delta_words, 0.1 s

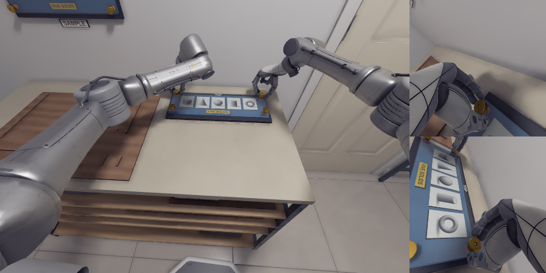R 256 459 666, 0 100 1, -78 0 62, 30, tips 15 28 134, 25 73 135, 7 74 135, -11 43 71. L -127 459 687, 0 100 0, 89 0 -46, 29, tips 15 -28 134, 26 -73 135, 7 -74 135, -11 -44 71. Base. Camera 507, 0 75 66, 100 0 0

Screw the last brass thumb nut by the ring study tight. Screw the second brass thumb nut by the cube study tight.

R right 0 close 1t500500500m500499500r500500499 L left 1 away 1 close 1t500500500i500501500m500500500r500500500 B500500500
